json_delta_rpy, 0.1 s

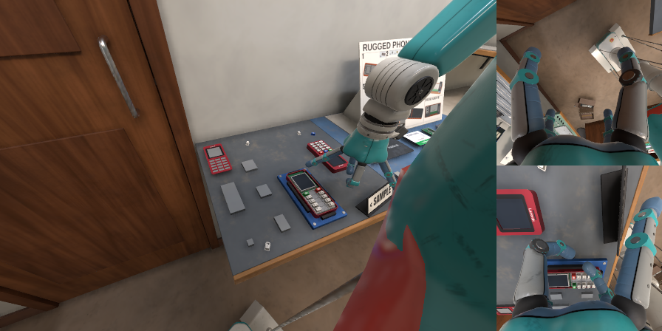R 171 -434 848, -2 2 -100, -36 93 3, 20, tips 0 -17 111, 94 0 111, 0 16 111, -96 0 109. L 451 200 1199, 0 0 -100, 0 -100 0, 126, tips 0 73 123, 73 0 123, 0 -73 123, -73 0 123. Base. Head -45 43. Camera 134 -58 1162, 52 -52 -68, -71 -71 0

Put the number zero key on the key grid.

{"right": {"position": {"x": -2.4, "y": -3.8, "z": -4.6}, "rotation": {"roll": -0.5, "pitch": -0.6, "yaw": -2.4}}}
